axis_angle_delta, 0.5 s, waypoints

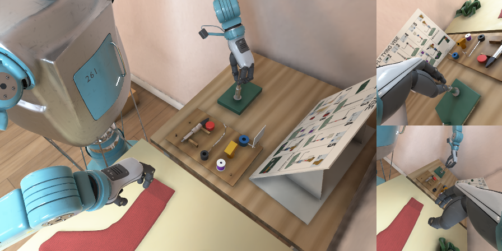R 387 -299 976, 0 0 -100, 38 93 0, 41, tips 15 19 124, 24 74 126, 6 75 125. L 527 182 902, 0 0 -100, -78 63 0, 1, tips 18 -38 124, 24 -55 125, 6 -54 124. Base. Camera 607 -470 1507, -24 56 -79, 95 31 -7

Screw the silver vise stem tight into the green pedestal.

right position: 0.0 0.0 0.0; rotation: -0.63 0.29 -0.72 0.1; gripper: 4.1; thumb: 0.0 0.0 0.0; index: 0.0 0.0 0.0; middle: 0.0 0.0 0.0
left position: 0.1 0.0 0.0; rotation: 0.00 0.00 -1.00 32.8; gripper: 0.0; thumb: -0.6 -1.0 -0.4; index: -0.1 0.6 -0.3; middle: 0.0 0.4 -0.2
base: 0.0 0.0 0.0
